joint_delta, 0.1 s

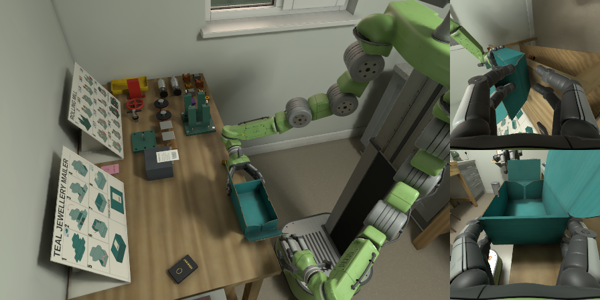R joints 17 8 44 17 111 -123 17, 509 -88 896, 0 96 -29, 100 0 0, 125, tips 18 -71 147, 18 70 147, -18 69 148, -18 -70 148. L joints 31 -5 42 54 121 -151 -53, 460 197 924, 6 -87 -50, 19 50 -85, 32, tips 18 24 147, 18 -24 147, -18 -24 147, -18 25 146. Torso joints 771. Base. Camera 822 594 1893, -21 -66 -72, -96 26 4

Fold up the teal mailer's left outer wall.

R500499501501498501500485t500510503i500480505m500475505r500528505 L438510487563412589481501t500499499i500500500m500499500r500500500 B500500500
